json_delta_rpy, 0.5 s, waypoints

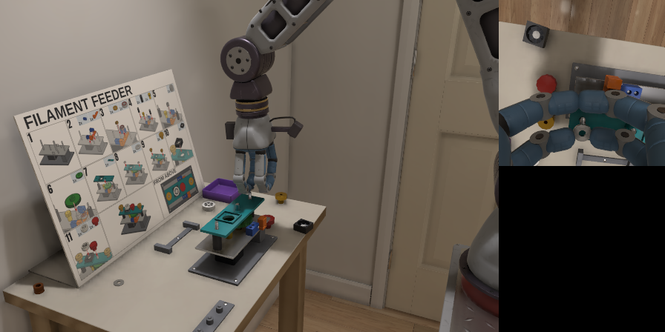R 744 7 109, -8 -1 -100, -17 99 0, 0, tips 18 -8 130, 18 4 130, -18 14 131, -18 -14 131. Base. Camera 396 762 495, 41 -83 -37, -90 -44 -1

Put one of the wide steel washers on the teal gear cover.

{"arm": {"position": {"x": -1.9, "y": -0.1, "z": -3.3}, "rotation": {"roll": 0.1, "pitch": -0.3, "yaw": 0.0}, "thumb": {"thumb_x": 0.0, "thumb_y": 1.8, "thumb_z": -1.0}, "index": {"index_x": 0.0, "index_y": -2.6, "index_z": -1.8}, "middle": {"middle_x": 0.0, "middle_y": -3.8, "middle_z": -1.6}, "ring": {"ring_x": 0.0, "ring_y": 3.8, "ring_z": -1.6}}, "base": {"forward": 0.4, "left": 0.0, "turn_left": 0.0}}
